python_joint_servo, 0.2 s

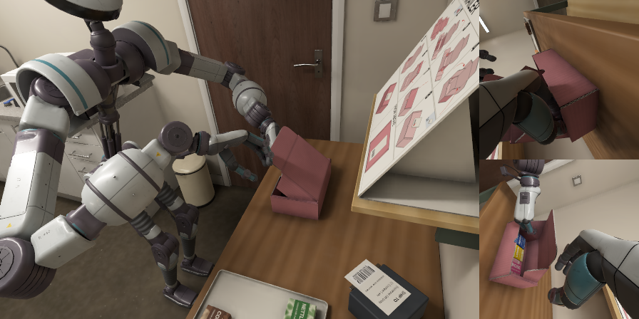R joints 62 56 -48 135 35 -52 -4, 632 -105 1055, 66 -3 -75, 33 91 25, 40, tips 22 28 154, 29 88 155, 6 88 155. L joints 51 55 -55 121 12 -27 -40, 696 143 921, 95 5 -32, 0 99 14, 0, tips 21 -42 153, 29 -60 154, 7 -57 153. Torso joints 492. Base. Camera 937 -716 1576, -42 70 -58, 90 40 -16
right.servo_j([1.088, 0.975, -0.843, 2.358, 0.615, -0.912, -0.078])
right.gripper.move(0.040)
right.move_thumb(0.022, 0.028, 0.154)
right.move_index(0.029, 0.088, 0.155)
right.move_middle(0.006, 0.088, 0.155)
left.servo_j([0.885, 0.968, -0.953, 2.114, 0.216, -0.474, -0.695])
left.gripper.move(0.000)
left.move_thumb(0.021, -0.042, 0.153)
left.move_index(0.029, -0.060, 0.154)
left.move_middle(0.007, -0.057, 0.153)
torso.move(0.492)
base.move(0.000, 0.000, 0.000)

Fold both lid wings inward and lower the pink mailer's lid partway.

right.servo_j([1.090, 0.931, -0.793, 2.337, 0.621, -0.983, 0.053])
left.servo_j([0.887, 0.966, -0.958, 2.109, 0.219, -0.475, -0.697])
left.move_thumb(0.028, -0.077, 0.138)
left.move_index(0.028, -0.038, 0.143)
left.move_middle(0.007, -0.049, 0.148)
